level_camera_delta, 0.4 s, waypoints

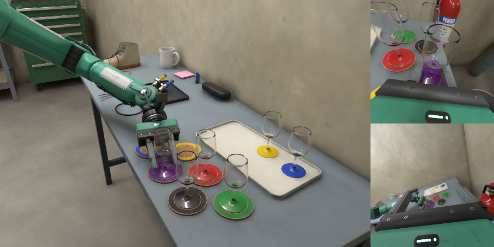R -267 77 239, 83 7 55, 52 23 -82, 110. L -54 437 583, 24 44 -86, -96 0 -27, 44. Camera 468, 0 48 88, 100 1 0

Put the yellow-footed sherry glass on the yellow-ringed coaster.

R500500500500500500500 L500497505500500500501
